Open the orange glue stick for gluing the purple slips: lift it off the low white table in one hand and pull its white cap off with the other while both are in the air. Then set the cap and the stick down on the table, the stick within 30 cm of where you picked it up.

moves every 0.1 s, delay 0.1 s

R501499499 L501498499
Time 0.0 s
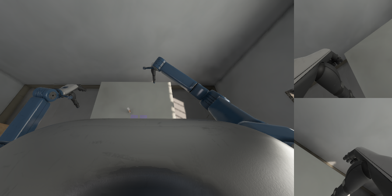C560 R515683423500600500502500600136t521485675i530648677m506649678r482650673l460647646e595625313 L353681357500600500498500400136t521515675i530352677m506351678r482350673l460353646e340618217

hold
Li501500500m501500500r500515502l500503502
Li503500500m502500500r501559491l502532509
Lm503500500r502584458l508576494
Li503499500r503572424l510587455
Lr502533435l506555432
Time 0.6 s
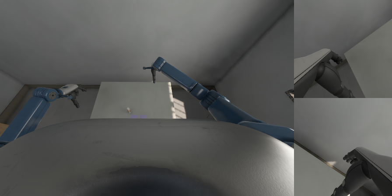C560 R515684423500600500502500600136t521485675i530648677m506649678r482650673l460647646e595625313 L353681357500600500498500400136t521515675i533352677m508351678r484426648l465411650e340618217

Lr501506464l502515450
Lr501500491l499498478
Lr501500497l501499495
Ri499500500m500497500 Lr500500498l501500497
Ri497500500m500473498r500485502l500497502 Ll501500498
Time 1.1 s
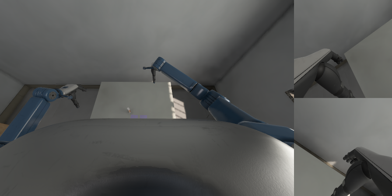C560 R515684423500600500502500600136t521485675i530648677m506649678r482650673l460647646e595625313 L353681357500600500498500400136t521516675i534352677m509351678r486443595l469445587e340618217

Ri494500500m501437479r501441491l502469509
Ri493500499m502423446r502416458l509424494
Rm503444439r503429424l511413455
Rm502476456r501467433l506445432
Rm501495483r501494464l502484451
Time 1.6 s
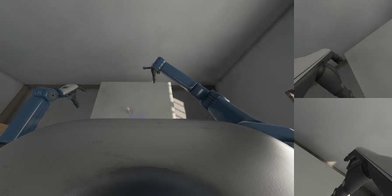C560 R515683423500600500502500600100t521484675i523644678m507567629r484563631l468571639e595625313 L353681357500600500498500400136t521516675i534352677m509351678r486443594l470445585e340618217

Rm500498491l501501481
Ri499501500m500500493r501500498l501501494 Li500501500
R498499496500498500500t500503501i499498500r501500499l501501495 L505502500500501498500t500496501i500504501m500504500
R494499491500496501500t500507501i500494500l500501496 L512506500499502494500t500493501i500507500m500507500
R488500484500493501500t500510501i500491500 L519511501498503489500t500490501i500506499m500510500
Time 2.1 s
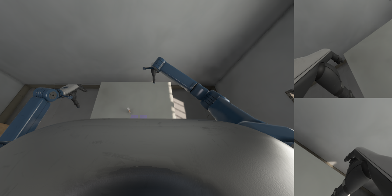C560 R515683422500600500500500600095t522486676i521642678m509562606r486557594l470555586e595625313 L355682357503600499497499400136t521513676i533359679m509353678r486443594l469445585e340618217

R483500478499489501500t500511501i500491500 L525515502497504486500t500490501i500506499m500511500
R480501474499487502500t500510500i500490500 L529517503497504484500t500490500i500507499m500511500
R479501473499487502500t500510500i500490500 L530519503497504483500t500490500i500509500m500511500
R479501473499487502500t500511500i500489500 L530519503497504483500t500489500i500510500m500511500
R479500473498487502500t500511500i500490500 L530519503497505483500t500489500i500510500m500511500
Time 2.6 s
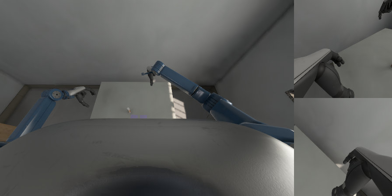C560 R504684410498600499479501598070t522503677i521626678m509562605r486557594l470555585e598627309 L370691358529595491488494401106t522497677i533370678m509370678r486443594l469445585e342622223

R480501473498487503500t500511500i500490500e505499499 L530519503497505483500t500489500i500511500m500511500
R479501473498486503500t500510500i500495500 L531520503497504483500t500490500i500511500m500511500
R479500473499486502500t500499500i500499500 L531520503497504483500t500497500i500505500m500505500
R479500472498487502500t500513499i501484498m500500498r500500498l501500498 L531520503497504483500t500497500i500504500m500504500
R479500473498487503500t499500500i500498500m501500500r500500499l501500500 L531520503496504483500t500497500
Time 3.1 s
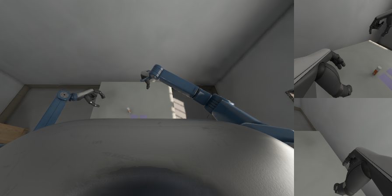C560 R492685396496600496455501589053t522514677i521615678m509562605r486557594l470555585e600627308 L388702359556580481477493403078t522484677i533384678m509385678r486443594l469445585e351632233

R479501473498487503500t500504500m500500501 L532521502496504484500t500501500i500501500m500501500
R479501473499487502500m500500501r500500501l500500501 L531520503497504484500t500490499i500506499m500506499r500499498l501499498
R479501473499486502500 L530520502497505484500t500499500i500501500m501500500r500499500l501500499
R479500473498486502500 L528519502497505484500t500492500i500503500m500503500r500500499l501500499
R479500473498487503500 L526517502496505484500t500503500i500497500m500497500r500500501l500500501
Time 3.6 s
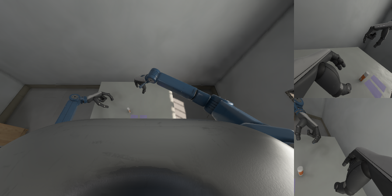C560 R480686381495600493434502575047t522519677i521613678m509562605r486557594l470555585e600628307 L405712360576557470466496406069t522478676i533388678m509388678r486443593l470444584e366643247

R478500473498487503500 L525516501496504485500i500498500m500498500
R478501473498487502500e493497506 L525516500497504487500r500500501
R480500475499488502500 L530517497498503490500
R483500478499489502500 L537517494499502495500
R487500482499491502500 L534514491499501498500
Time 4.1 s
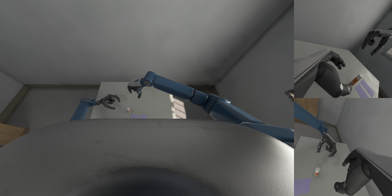C560 R468687367493599490419500558047t522519677i521613678m509562605r486557594l470555585e597627309 L421721359586534462459500409073t522481676i533386678m509386678r486443594l469444585e381648265

R491499488499494501500 L524508492
R495499493499497501500 L512504494500500500500
L505501497
L501499499
hold
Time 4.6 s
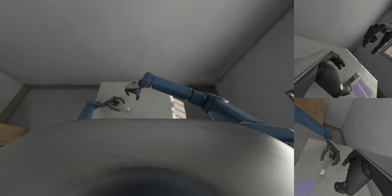C560 R464687363493599488414500551047t522519677i521613678m509562605r486557594l470555585e595628310 L429724357586532461458500409073t522481676i533386678m509386678r486443594l469444585e386651264

hold
hold
hold
R502498499 L501497499
hold
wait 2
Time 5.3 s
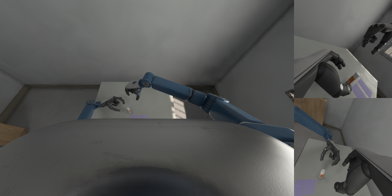C560 R465687363493599488414500551047t522519677i521613678m509562605r486557594l470555585e595627310 L429724357586533461458500409073t522481676i533386678m509386678r486443594l469444585e386652263

L511502495t500497500i500502500m500502500
L521505491t500494500i500505500m500505500
L528508488t500491500i500509500m500509500
L528508488t500496500i500505500m500505500
L525508489t500497500i500505500m500505500
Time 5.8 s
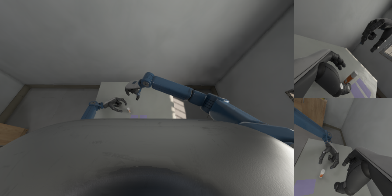C560 R465687363493599488414500551047t522519677i521613678m509562605r486557594l470555585e595627310 L436726354586533461458500409063t522475676i533391678m509391678r486443594l469444585e389654259

L520506490t500497500i500504500m500504500
L516505492500500501500
L514503494t500501500i501500500m500500501
L508501496t500491499i500504499m500504499r500500498l501500498
Lt499500500i500501500m500501500r500500501l501500500
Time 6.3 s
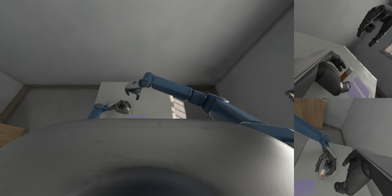C560 R465687363493599488414500551047t522519677i521613678m509562605r486557594l470555585e595627310 L447730349586533460458500409053t522471676i534397678m509397678r486443594l469444585e394657254

L500499499t500496500i499502500m500503499r501500500
Lt500502501i500498501m500498501r500500501
Rt500504500i500498500 Li500501500m500501500
Rt500508500i500495500 Lt500497500i500504500m500504500
Rt500511500i500491500 Lt500494500i500505500m500505500
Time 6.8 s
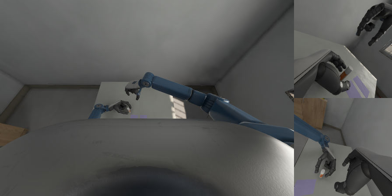C560 R465687363493599488414500551045t522521677i521612678m509562605r486557594l470555585e595627310 L447731349586533460458500409049t521469677i534399678m509399678r486443594l470444585e394657254

Rt500505500i500490500 Li500505500m500505500
Rt500504500i500495500 Lt500495500i500505500m500504500
Rt500503500i500495500 Lt500496500i500505500m500505500
Rt500508499i500492499m500500499r500500499l500500499 Lt500496500i500505500m500505500
Rt500501500i500499500m500500501r499500500 Lt500495500i500505500m500505500
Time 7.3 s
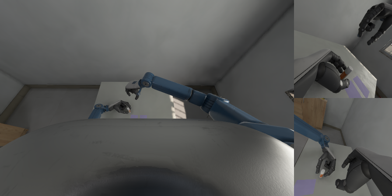C560 R465687363493599488414500551030t522531677i522602678m509562605r486557594l470555585e595627310 L447731349586533460458500409033t522461677i533407678m509407678r486443594l470444585e394657254

Rt500503499i500497499m500500501 Lt500495500i500505500m500505500
Rt500498500i500502500r500500501l501500500 Lt500495500i500505500m500505500
Lt500495500i500505500m500505500
Lt499495500i500505500m500505500
Lt499500500i500502500m500500499
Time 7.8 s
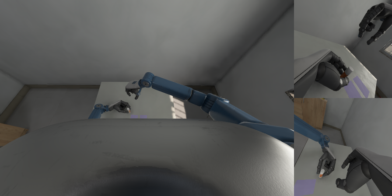C560 R465687363493599488414500551027t522533676i522600678m509562606r486557594l470555584e595627310 L447731349586533460458500409020t522455677i534414678m509414678r486443594l470444585e394657254

Lt501487496i499505498m500505497r500500498l500500498
Lt502474491i498511496m499511495r500500496l500500496
Lt504464486i497516494m499516493r500500496l501500496
Lt503467487r500500496l501499496
Li497517494m499517493r500500496l501499496
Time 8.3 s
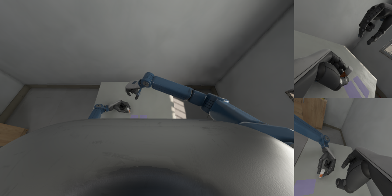C560 R465687363493599488414500551028t522532676i522600678m509562606r486557594l470555584e595627310 L447730349586533460458500409016t522452676i533415678m509415677r486443590l470444581e394657254

Lr500499496
Lr500499496l500499497
Lr500499496l500499497
R500499498 L501498499
R496499493 L501490500r499499496l500499497
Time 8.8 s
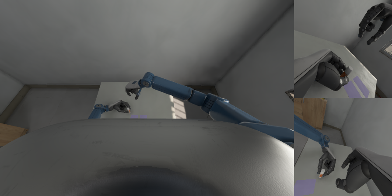C560 R465687363493599488414500551028t522532676i522600678m509562606r486557594l470555584e595627310 L447730349586533460458500409016t522452676i533415678m509415678r486442584l470442576e394657254

R490499486 L501480500
R484498477 L500471500
R480499471 L500466499r500498499l500499498e487497486
R481500472 L500464500e486496488
R484500477 L500467500500500499500
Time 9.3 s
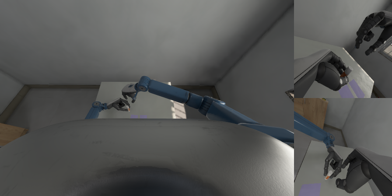C560 R458687355493599488414500552028t522532676i522600678m509562606r486557594l470555584e592631308 L447720349585534460458500409016t522452676i533415678m509415678r486441580l469441573e390656247

R490499485i499500500 L501476500r499498499
R495499491 L501484499
R497499495 L501491499
R498499496 L500495500
L500497500
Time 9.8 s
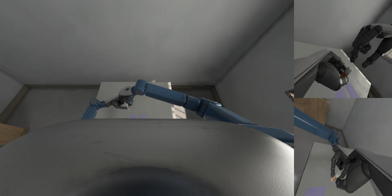C560 R452687347493599488414500551028t522532676i521601678m509562606r486557594l470555584e588634306 L447708349585534460458500409016t522452676i533415678m509415678r485439579l469440572e386655243

hold
hold
hold
R499504502499500500500
R497510504498500501500
R496514504498500501500
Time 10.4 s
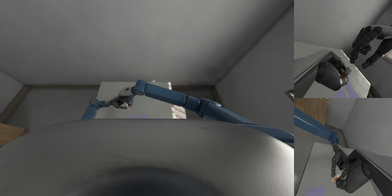C560 R452688348493599488414500551028t522532676i521601678m509562606r486557594l470555584e587634306 L447708349586533460458500409016t522452676i533415678m509415678r485439579l469440572e386655243

R497515504499500501500
R498515502
R499514500
R500511499
R501507499
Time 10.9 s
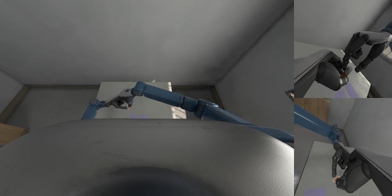C560 R450697349492599485414501551028t522532676i521601678m509562606r486557594l470555584e585636305 L447708349586533460458500409016t522452676i533415678m509415678r485439579l469440572e386655243

R501504499
hold
R500500499
hold
hold
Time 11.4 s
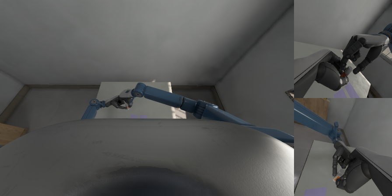C560 R450699349492599486414500551028t522532676i521601678m509562606r486557594l470555584e584637304 L447708349586533460458500409016t522452676i533415678m509415678r485439579l469440572e386655243

hold
Rt500503500i500498500
Rt500504500i500496500
Rt500504500
Rt500504500i500496500
Ri500496500
Rt500503500i500496500
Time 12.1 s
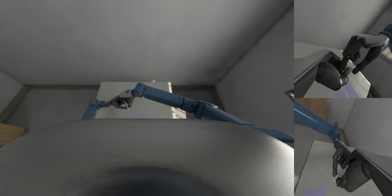C560 R450699349492599486414500551022t522536676i522597678m509562606r486557594l470555584e584637304 L447708349586533460458500409016t522452676i533415678m509415678r485439579l469440572e386655243

Rt500503500i500496500
Rt499503500i499496500
Rt499503500i499496500
Rt500504500i500495500
Rt500504500i501495500
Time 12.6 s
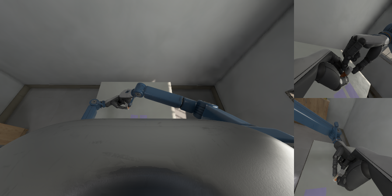C560 R450699349492599486414500551015t521541676i521592678m509562606r486557594l470555584e584637304 L447708349586533460458500409016t522452676i533415678m509415678r485439579l469440572e386655243

Rt500504500i501495500
Rt500503500i501495500
Rt500503500i499500500 Lt503468488i497518493m499517492
Ri500496499r500500499
Rt501510497i502487496m500500496r500501497l500501498
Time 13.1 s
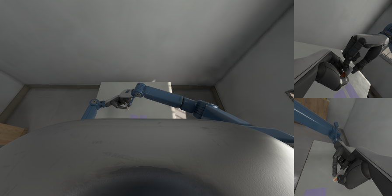C560 R450699349492599486414500551008t522545677i522587679m509562606r486557594l470555584e584637304 L448708349586533460458500409016t522452676i533415678m509415678r485439579l469440572e386655243

Rt502518494i504479493r500500496l501500496
Rt502521493i504477492m500499495r500500496l501500496
Ri503477492m500500495r500500496l501501496
Rr500500496l501501496
Rm500500496r500500496
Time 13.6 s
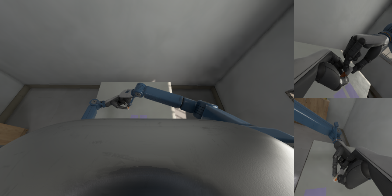C560 R450699349492599486414500551005t522547676i523585678m509561600r486557589l470556580e584637304 L448708349586533460458500409016t522452676i533415678m509415678r485439579l469440572e386655243

Rt502521493m500500496r500501496l500501497
Rm500500496r499501496l500500497
R501496499m500500496r499501496l500501497
R501492499m500500496r499501496l500501497
R501488499
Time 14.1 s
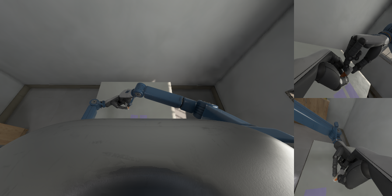C560 R450699349492599486414500551006t521547676i522585678m509562594r486557583l470557575e584637304 L448708349586533460458500409016t522452676i533415678m509415678r485439579l469440572e386655243

R501486499m500501497r500502498l500501498
R500482500
R501480500m500502498r500502499e501492510
R504480502499500500500
R510477505
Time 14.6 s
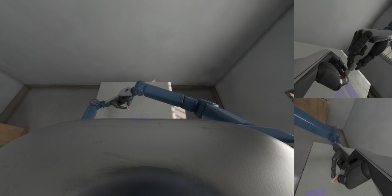C560 R450692349491599486414500551006t521547676i522586678m509563590r486560580l469559572e585635306 L447708349586533460458500409016t522452676i533415678m509415677r485439579l469440572e386655243

R518481509
R527491513
R528497513
R523500510
R513499506
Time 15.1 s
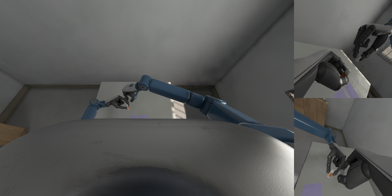C560 R460685355491599485414500551007t521547676i522586678m509564589r486560580l469559572e594630308 L447708349586533460458500409016t522452676i533415678m509415677r485439579l469440572e386655243

hold
R501499500 Lt501468488m499516493
hold
hold
R506509501t503519494i504479492r499501499 L501503499t501473491i498515495m499514494
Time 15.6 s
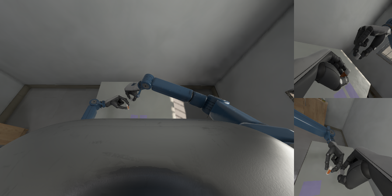C560 R463685356491598485414500551007t521547676i522586678m509564589r486560580l469559572e596629308 L447708349586533460458500409016t521452676i533415678m509415678r485439579l469440572e386655243

R510520503501500500500t502518495i503480493 L501508499501500500500t501476492i498514495m499512495
R515531505501500501500t502517495 L502514499502500501500t501478493i499512496
R518537508502500501500i503481494r500501500 L502519499t501480494i499511496m500510496
R520542508502500501500t502517495i503482494 L502522499502500501500t501481494
R519543507502500502500 L501522499502500502500t501482494i498510496m500509496
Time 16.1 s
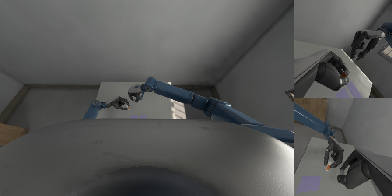C560 R469698359491599486414500551007t521547676i522585678m509564589r485561579l469559572e599631304 L448714349585534461458501409016t521453677i534416678m509415678r485439579l469440572e388656245

R516543506e502506491 L501519500i498509497
R513544505e497506493 L501517499
R509545503e492509493 L501515499t501482495
R505545501e488510493 L501513499t501483495
R502539499e486509495 L501509499i499508497m499508497
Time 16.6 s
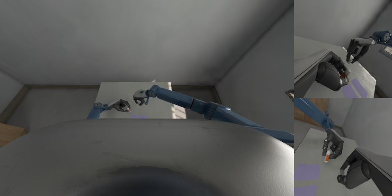C560 R476722362490599487414498551007t521547676i522585678m509564589r486561579l469559572e598635299 L448725349585535461458502409017t521453676i534416678m509415678r485439579l469440572e392657250

R501532499e487508496 L501506499
R500521499502501500500e491506497 L500505499
R499512499 L500504499
R500508500 L501503499
R501507499 L501503500
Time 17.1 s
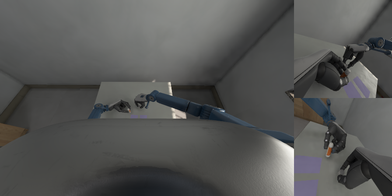C560 R476738362489599488414497551007t521547676i522585678m509564589r486561579l469559572e593639298 L448730349585536462458502409017t521454676i534416677m509415678r485439579l469440572e393657252

R501504499
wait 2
Rt501512497i502487496 Lt501487496i499506498m500506497
Rt501504499i501496499 Lt500496499i499502499m500502499
Rt500499500i500501500 Lt500501500i500499500m500499500
hold
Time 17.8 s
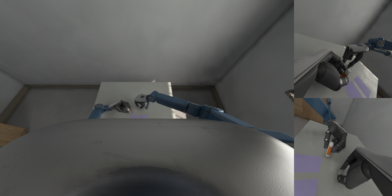C560 R477740363490599488414497552008t522546676i522585678m509564589r486561579l469559572e592639298 L448731349585536462458502409017t522454676i534415678m509415678r485439579l469440572e394657253

Rt500499500i500501500 Lt500501500i500499500m500499500
L501499499m500499500
Rt500497500i499503500 Lt500503500i500497500m500497500
Rt500493500i499508499m500498504r500498503l501498503 Lt500507500i500493500m500493500r500502503l501502503
Rt500489500i499511499m500499505r500496505l500498504 Lt500510500i500490500m500490500r500501505l500502505
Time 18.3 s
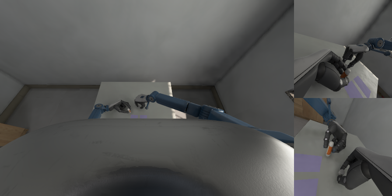C560 R477740363490599488414497552010t521544676i522588678m509564589r486561579l469559572e592639297 L448731349585536462458502409021t522456677i534414678m509413678r485439579l469440572e394657253

Rt500489500i499511500m500498510r500497509l501497508 Lt500510500i500489500m500489500r501503510l500503508
Rt500494500i500506500m499500507r500499505 Ll500501505
Rm499501506r500500503 Lt500503500r500500505l501500504
Rm500500503r500500503l501500502 Lr500500503l501500502
Rm500500503l501500503 Lr500500503l501500502
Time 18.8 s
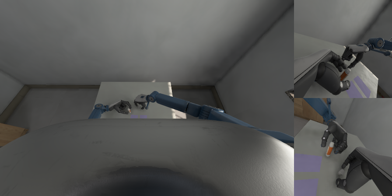C560 R477740362490599488414497551028t521532676i521601678m509562599r486558588l469556580e592639297 L448731349585536462458502409046t522468677i534401678m509400678r486442589l468443579e394657253

R501498499m500500503r500500503 L499498500l500500502
R501490499m500500503r500500503l500500503 L493496503r500501502l500500502
R501481499m500500503r500500503 L485492506r500501502
R501474499 L480489508l501501501
R502471498 L478487509l501501501
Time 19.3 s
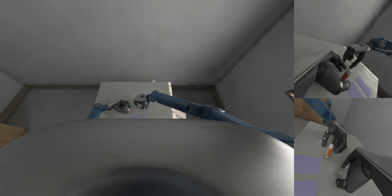C560 R477736362490599489414497552028t521532676i522601678m509562604r486557593l470555584e594638297 L445729350585536462458502409047t522468677i534400678m509399678r486443593l469443583e392656254

R504465497m500500501 L476483510l501501501
R507460497 L474479512
R508458496 L473474513
R508459495 L473472511
R506468495 L480478508
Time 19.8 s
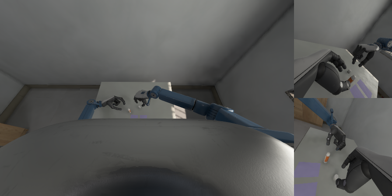C560 R479717361489599489415496552028t521532676i522601678m509562605r486557593l470555585e603634297 L431720357585536462458502409047t522468677i534400678m509399678r486443594l470445584e385652258

R504479496 L487486505
R502491498 L495492502500500499500
hold
hold
hold
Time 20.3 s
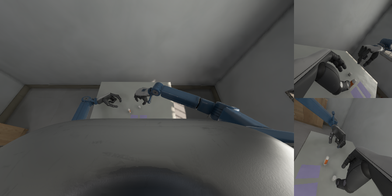C560 R481708360490599489414497552028t521532676i522601678m509562605r486557593l470555585e607632298 L424713359585536462458502409047t522468677i534400678m509399678r486443594l470445584e381650259

R501498499
hold
hold
hold
hold
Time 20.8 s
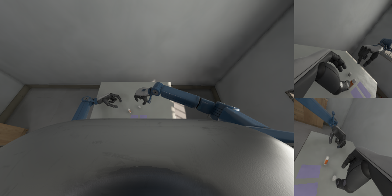C560 R481708360490599489414497552028t521532676i522601678m509562605r486557593l470555585e608631298 L425713359585536462458502409047t522468677i534400678m509399678r486443594l470445584e381650259

hold
hold
hold
hold
hold
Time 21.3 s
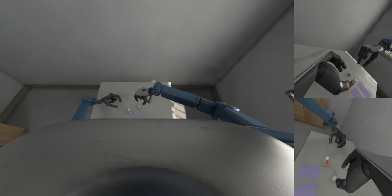C560 R481708360490599488414497552028t521532676i522601678m509562605r486557593l470555585e607631298 L425713359585536462458502409047t522468677i534400678m509399678r486443594l470445584e381650259

done
